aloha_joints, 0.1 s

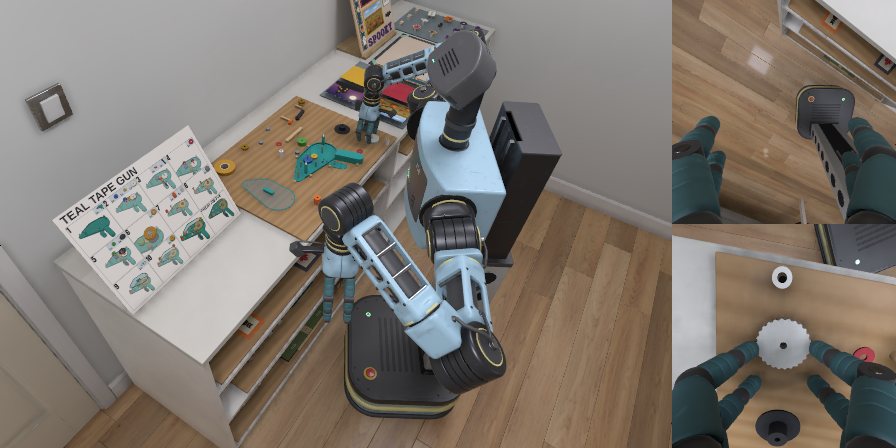R joints 69 130 -98 127 -94 63 108, 193 -509 28, 0 0 -100, 36 93 0, 45, tips 19 -30 131, 19 31 131, -19 31 131, -19 -31 131. L joints 168 85 -131 127 -62 115 -44, 302 329 297, 0 0 -100, 0 -100 0, 112, tips 19 66 131, 19 -66 131, -19 -66 131, -19 66 131. Torso joints 648. Base. Camera 340 848 1064, -3 -66 -75, -100 -2 6
[2.940, 1.486, -2.293, 2.222, -1.075, 2.012, -0.761, 1.00, 0.019, 0.066, 0.131, 0.019, -0.066, 0.131, -0.019, -0.066, 0.131, -0.019, 0.066, 0.131, 1.209, 2.268, -1.703, 2.213, -1.633, 1.106, 1.881, 0.40, 0.019, -0.030, 0.131, 0.019, 0.031, 0.131, -0.019, 0.031, 0.131, -0.019, -0.031, 0.131, 0.648, 0.000, 0.000, 0.000]

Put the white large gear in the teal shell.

[2.940, 1.485, -2.293, 2.222, -1.075, 2.012, -0.761, 1.00, 0.019, 0.066, 0.131, 0.019, -0.066, 0.131, -0.019, -0.066, 0.131, -0.019, 0.066, 0.131, 1.209, 2.269, -1.703, 2.213, -1.633, 1.105, 1.880, 0.34, 0.019, -0.025, 0.131, 0.019, 0.026, 0.131, -0.019, 0.026, 0.131, -0.019, -0.026, 0.131, 0.648, 0.000, 0.000, 0.000]
